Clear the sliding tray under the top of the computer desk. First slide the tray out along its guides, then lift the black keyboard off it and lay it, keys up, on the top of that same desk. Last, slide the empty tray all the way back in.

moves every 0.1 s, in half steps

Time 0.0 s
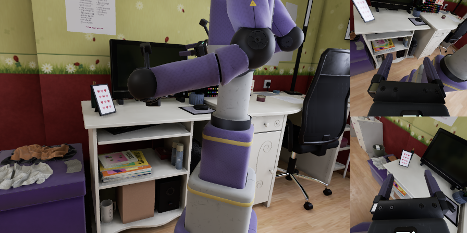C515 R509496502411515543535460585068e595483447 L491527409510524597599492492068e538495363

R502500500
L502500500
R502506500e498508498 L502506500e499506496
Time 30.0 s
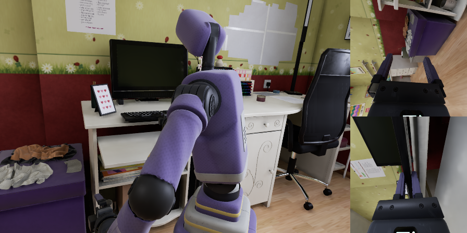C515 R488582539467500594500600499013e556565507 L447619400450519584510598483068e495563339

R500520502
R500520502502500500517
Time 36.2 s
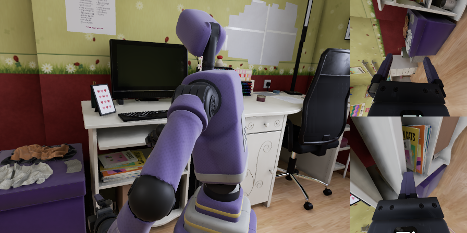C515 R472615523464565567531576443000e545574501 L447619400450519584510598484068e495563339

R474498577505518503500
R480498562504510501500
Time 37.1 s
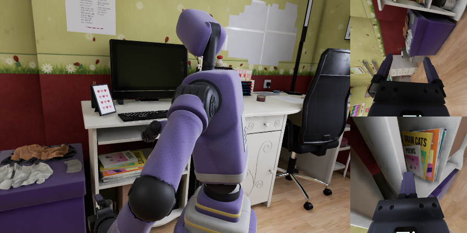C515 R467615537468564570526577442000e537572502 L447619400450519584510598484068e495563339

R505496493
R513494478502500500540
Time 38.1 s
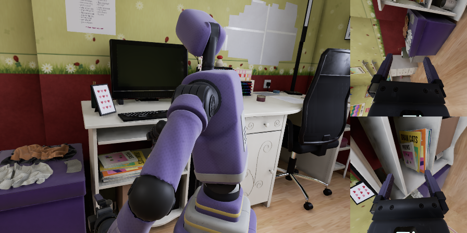C515 R476608516468563571526578443068e545575499 L447619400450519584510598484068e495563339

hold
hold
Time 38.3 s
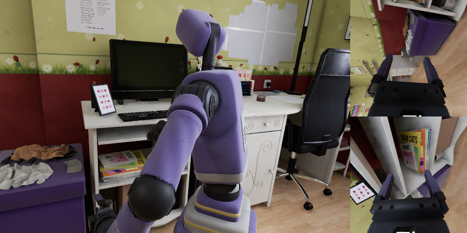C515 R476608516468563571526578443068e545575499 L447619400450519584510598484068e495563339

hold
hold
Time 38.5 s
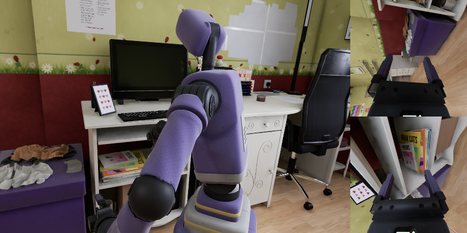C515 R476608516468563571526578443068e545575499 L447619400450519584510598484068e495563339

hold
hold
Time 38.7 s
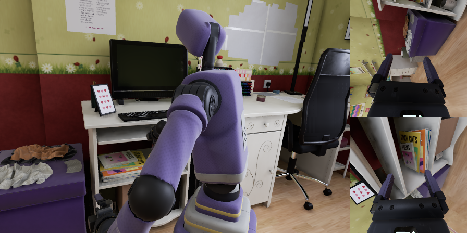C515 R476608516468563571526578443068e545575499 L447619400450519584510598484068e495563339

hold
hold
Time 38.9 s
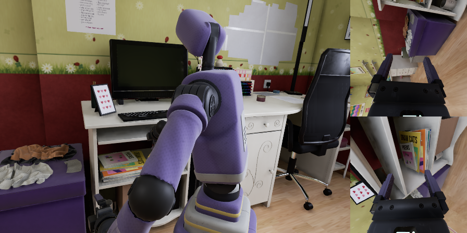C515 R476608516468563571526578443068e545575499 L447619400450519584510598484068e495563339

done
